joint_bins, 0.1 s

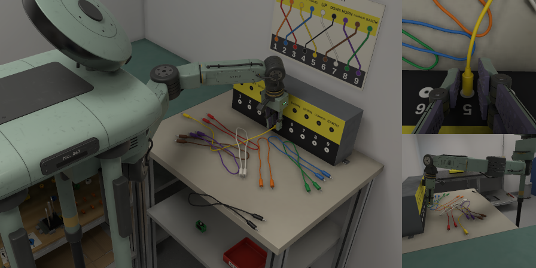R joints -39 98 86 80 -89 -86 -41, 870 -17 63, 21 0 -98, 1 100 0, 21. Torso joints 618. Base. Camera -312 -832 997, 57 58 -58, 73 -68 3

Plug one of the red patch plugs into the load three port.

126 129 127 130 127 127 127 58 128 128 128 128
